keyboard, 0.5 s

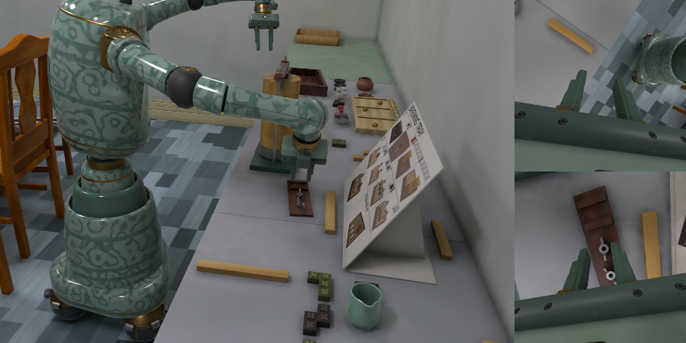R 139 540 1092, 2 92 39, 100 1 -9, 30. L 43 352 1803, 7 92 -37, -98 -1 -21, 38. Base. Camera 618, 2 44 90, 100 -4 0

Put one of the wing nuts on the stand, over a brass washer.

R> d1 f18 s1
